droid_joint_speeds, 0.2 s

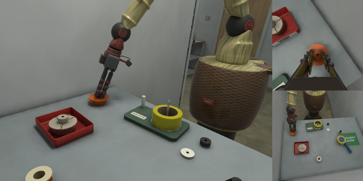R joints 27 29 33 83 1 15 -1, 651 -309 62, 29 -15 -94, -44 -90 0, 32. Torso joints 269. Base. Camera 1083 379 396, -64 -67 -37, -74 67 6

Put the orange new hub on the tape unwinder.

[0.00, -0.15, -0.05, 0.07, -0.01, 0.13, 0.01, 0.84, 0.000, 0.000, 0.000, 0.00]
